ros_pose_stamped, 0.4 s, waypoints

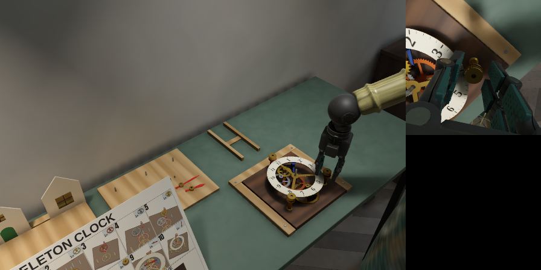R 551 -381 85, 0 0 -100, -90 -44 0, 38. Base. Camera 80 381 918, 65 -41 -64, -56 -83 -3
pose: {position: {x: 0.5507, y: -0.3812, z: 0.0850}, orientation: {x: -0.848, y: 0.530, z: 0.000, w: 0.002}}
gripper: {position: 0.0384}
base: {forward: 0.0000, left: 0.0000, turn_left: 0.000}

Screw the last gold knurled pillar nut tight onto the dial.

pose: {position: {x: 0.5503, y: -0.3808, z: 0.0853}, orientation: {x: -0.990, y: 0.139, z: 0.001, w: 0.003}}
base: {forward: 0.0001, left: 0.0000, turn_left: 0.000}
